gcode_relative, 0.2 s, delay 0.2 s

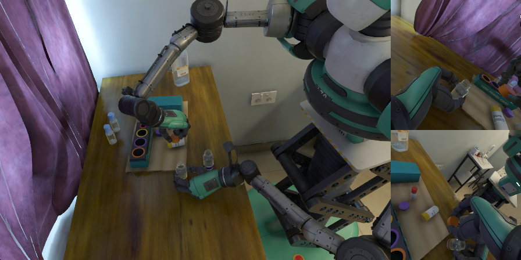R 488 -159 884, 0 -2 -100, -95 -30 1, 20, tips 16 27 124, 23 62 125, 7 62 125, -10 42 56, -22 41 51. L 496 -72 799, 45 -78 -43, -87 -50 0, 27, tips 15 -22 124, 24 -64 125, 7 -64 125, -10 -42 56, -22 -42 51. Base. Camera 548 428 1508, -15 -68 -72, -96 27 -6

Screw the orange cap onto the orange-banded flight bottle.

T1 G91 G1 X5.2 Y25.5 Z-7.3 A-0.1 B0.4 C3.6 S5.2
T2 G91 G1 X0.0 Y0.0 Z0.0 A0.0 B0.0 C0.0 S11.9
